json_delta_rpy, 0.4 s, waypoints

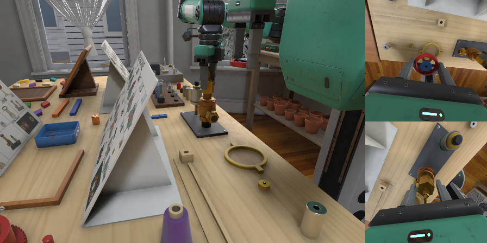R 380 -129 162, 0 0 -100, -68 -73 0, 49. L 382 118 272, -1 0 -100, 0 -100 0, 59. Base. Camera 607 578 344, -18 -90 -40, -98 20 0

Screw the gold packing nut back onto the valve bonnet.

{"right": {"position": {"x": 0.7, "y": -0.2, "z": -0.7}, "rotation": {"roll": -0.1, "pitch": -0.1, "yaw": 53.1}}, "left": {"position": {"x": -0.1, "y": 0.1, "z": 0.1}, "grip": 0.44}, "base": {"forward": 0.0, "left": 0.1, "turn_left": 0.0}}
